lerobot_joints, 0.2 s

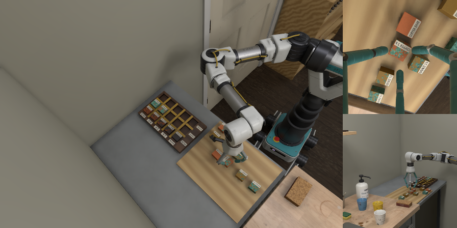R joints 99 46 -85 107 95 -96 -103, 593 -193 71, 0 0 -100, -97 26 0, 52, tips 0 -32 199, 28 16 199, -28 16 200. Torso joints 290. Base. Camera 965 -90 1145, -33 -37 -87, -61 79 -11
{"j1.pos": 99.4, "j2.pos": 45.7, "j3.pos": -85.4, "j4.pos": 107.1, "j5.pos": 95.2, "j6.pos": -96.5, "j7.pos": -103.3, "grip.pos": 30, "thumb_x.pos": 0.0, "thumb_y.pos": -32.1, "thumb_z.pos": 199.5, "index_x.pos": 27.8, "index_y.pos": 16.1, "index_z.pos": 199.0, "middle_x.pos": -28.1, "middle_y.pos": 16.3, "middle_z.pos": 199.8, "t1.pos": 289.6, "forward.pos": 0.0, "left.pos": 0.0, "turn_left.pos": 0.0}

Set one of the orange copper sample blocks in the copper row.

{"j1.pos": 98.9, "j2.pos": 45.8, "j3.pos": -85.7, "j4.pos": 107.2, "j5.pos": 94.8, "j6.pos": -96.1, "j7.pos": -103.4, "grip.pos": 31, "thumb_x.pos": 0.0, "thumb_y.pos": -34.1, "thumb_z.pos": 199.5, "index_x.pos": 29.8, "index_y.pos": 17.1, "index_z.pos": 200.0, "middle_x.pos": -30.1, "middle_y.pos": 17.3, "middle_z.pos": 199.8, "t1.pos": 289.6, "forward.pos": 0.0, "left.pos": 0.1, "turn_left.pos": 0.0}
